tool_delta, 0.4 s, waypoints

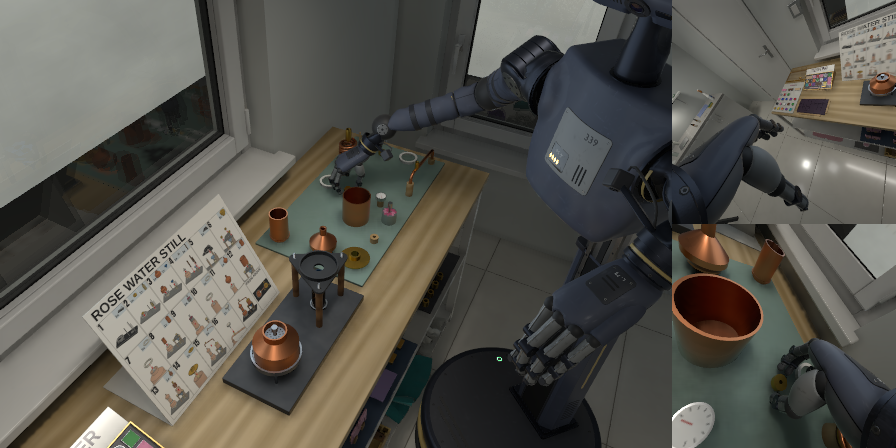R 52 1049 1345, 0 100 1, -98 0 -20, 35, tips 15 22 124, 23 72 125, 6 72 125, -10 40 66, -22 39 60. L 280 557 410, 0 100 0, 94 0 33, 96, tips 15 12 123, 21 -106 124, 4 -106 125, -13 -107 122, -28 -104 102. Base. Camera 1077, 1 66 75, 100 -2 0

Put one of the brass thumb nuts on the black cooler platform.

R500500500500500500488t500506500i500495500m500495500r500500500l500500500 L500500500 B500500500
